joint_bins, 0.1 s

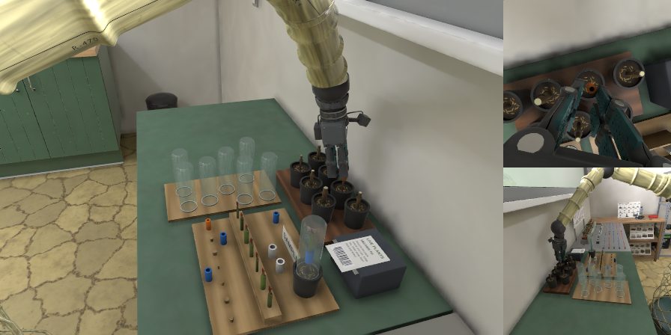R joints 119 31 18 78 -58 -47 -90, 881 -471 137, 9 -19 -98, -93 -38 -1, 22. Torso joints 721. Base. Camera 133 -760 644, 66 51 -55, 62 -79 1

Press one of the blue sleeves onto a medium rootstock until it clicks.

131 128 127 130 128 127 128 49 128 128 128 128
